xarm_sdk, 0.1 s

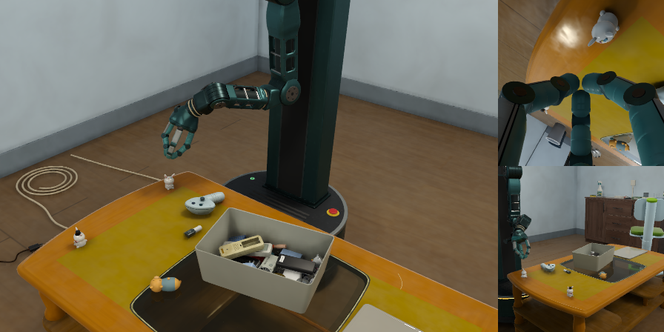R 400 -165 128, 48 -13 -87, -3 99 -17, 5, tips 0 -11 152, 9 5 153, -10 6 153. Camera 1376 888 905, -69 -52 -50, -61 79 2
arm.set_servo_cartesian([399.9, -165.1, 128.5, -169.2, 28.2, -172.9])
arm.set_gripper_position(28)
arm.move_thumb(0.0, -10.8, 152.4)
arm.move_index(8.9, 5.1, 152.8)
arm.move_middle(-9.7, 5.6, 152.5)

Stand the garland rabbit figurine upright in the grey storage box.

arm.set_servo_cartesian([400.0, -165.2, 128.2, -169.2, 28.2, -172.9])
arm.set_gripper_position(0)
arm.move_thumb(0.0, -9.3, 152.4)
arm.move_index(7.5, 4.2, 152.7)
arm.move_middle(-8.2, 5.1, 152.5)
